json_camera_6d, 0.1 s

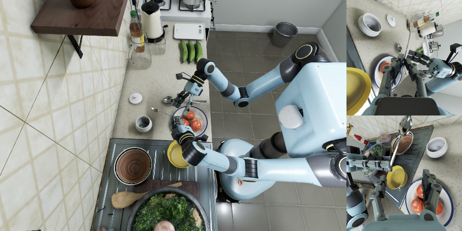R 29 -26 892, -51 84 17, -40 -41 82, 84. L 8 17 849, -29 -51 81, 33 -85 -42, 2. Camera 965, 1 -48 -88
{"right": {"position": [0.029, -0.026, 0.892], "rotation": [-0.762, -0.352, -0.544, -0.397, -0.411, 0.821], "gripper": 0.084}, "left": {"position": [0.008, 0.017, 0.849], "rotation": [-0.901, -0.146, -0.409, 0.326, -0.849, -0.416], "gripper": 0.002}}

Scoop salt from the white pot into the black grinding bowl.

{"right": {"position": [-0.005, -0.019, 0.906], "rotation": [-0.668, -0.329, -0.667, -0.485, -0.488, 0.726], "gripper": 0.084}, "left": {"position": [0.019, 0.009, 0.840], "rotation": [-0.929, -0.016, -0.369, 0.230, -0.805, -0.546], "gripper": 0.000}}
